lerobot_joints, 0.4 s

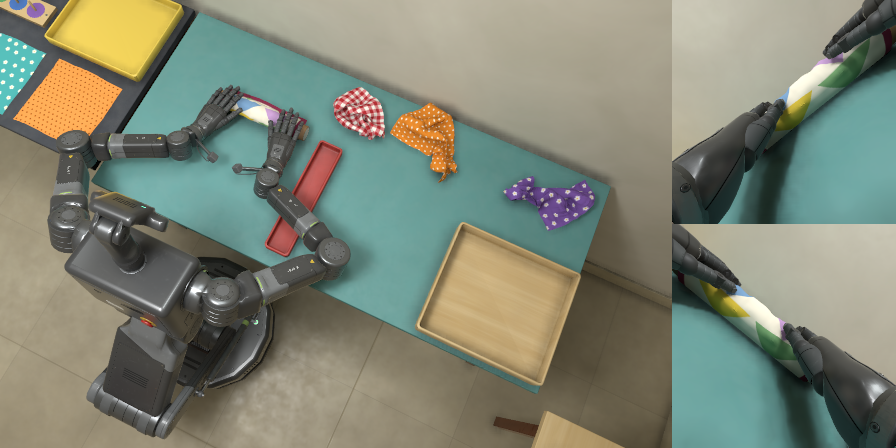R joints 72 39 -83 107 0 -59 80, 612 -93 -5, 51 9 -86, 84 15 52, 30, tips 56 104 75, 27 143 97, 4 154 102, -17 145 98, -40 122 85. L joints 66 40 -76 107 -1 -56 76, 614 107 -14, 51 -9 -86, -84 15 -52, 29, tips 56 -104 74, 27 -144 96, 4 -153 102, -18 -145 97, -40 -124 84. Torso joints 184. Base. Camera -1 -554 1626, 26 11 -96, 42 -91 1
{"right_j1.pos": 72.2, "right_j2.pos": 38.8, "right_j3.pos": -83.1, "right_j4.pos": 107.3, "right_j5.pos": 0.4, "right_j6.pos": -59.0, "right_j7.pos": 80.3, "right_grip.pos": 31, "right_thumb_x.pos": 55.5, "right_thumb_y.pos": 103.9, "right_thumb_z.pos": 74.5, "right_index_x.pos": 26.9, "right_index_y.pos": 143.3, "right_index_z.pos": 96.9, "right_middle_x.pos": 4.3, "right_middle_y.pos": 153.8, "right_middle_z.pos": 101.7, "right_ring_x.pos": -17.5, "right_ring_y.pos": 144.6, "right_ring_z.pos": 97.6, "right_little_x.pos": -40.3, "right_little_y.pos": 122.4, "right_little_z.pos": 85.1, "left_j1.pos": 65.8, "left_j2.pos": 40.0, "left_j3.pos": -76.3, "left_j4.pos": 106.8, "left_j5.pos": -0.9, "left_j6.pos": -56.5, "left_j7.pos": 76.2, "left_grip.pos": 31, "left_thumb_x.pos": 55.9, "left_thumb_y.pos": -103.9, "left_thumb_z.pos": 74.1, "left_index_x.pos": 26.6, "left_index_y.pos": -143.5, "left_index_z.pos": 96.2, "left_middle_x.pos": 4.1, "left_middle_y.pos": -153.2, "left_middle_z.pos": 101.9, "left_ring_x.pos": -17.8, "left_ring_y.pos": -145.0, "left_ring_z.pos": 97.3, "left_little_x.pos": -39.6, "left_little_y.pos": -123.6, "left_little_z.pos": 84.3, "t1.pos": 184.1, "forward.pos": 0.0, "left.pos": 0.0, "turn_left.pos": 0.0}

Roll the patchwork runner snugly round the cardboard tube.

{"right_j1.pos": 72.1, "right_j2.pos": 38.7, "right_j3.pos": -83.1, "right_j4.pos": 107.2, "right_j5.pos": 0.3, "right_j6.pos": -59.0, "right_j7.pos": 80.3, "right_grip.pos": 31, "right_thumb_x.pos": 55.7, "right_thumb_y.pos": 104.2, "right_thumb_z.pos": 74.8, "right_index_x.pos": 27.0, "right_index_y.pos": 143.3, "right_index_z.pos": 97.0, "right_middle_x.pos": 4.4, "right_middle_y.pos": 153.2, "right_middle_z.pos": 102.1, "right_ring_x.pos": -18.0, "right_ring_y.pos": 144.6, "right_ring_z.pos": 97.8, "right_little_x.pos": -40.4, "right_little_y.pos": 122.4, "right_little_z.pos": 85.1, "left_j1.pos": 65.8, "left_j2.pos": 40.0, "left_j3.pos": -76.4, "left_j4.pos": 106.6, "left_j5.pos": -0.7, "left_j6.pos": -56.4, "left_j7.pos": 76.2, "left_grip.pos": 31, "left_thumb_x.pos": 55.9, "left_thumb_y.pos": -103.8, "left_thumb_z.pos": 74.2, "left_index_x.pos": 26.6, "left_index_y.pos": -143.9, "left_index_z.pos": 95.9, "left_middle_x.pos": 4.0, "left_middle_y.pos": -153.3, "left_middle_z.pos": 101.8, "left_ring_x.pos": -17.6, "left_ring_y.pos": -143.7, "left_ring_z.pos": 98.3, "left_little_x.pos": -39.3, "left_little_y.pos": -122.2, "left_little_z.pos": 85.9, "t1.pos": 183.9, "forward.pos": 0.1, "left.pos": 0.0, "turn_left.pos": 0.0}
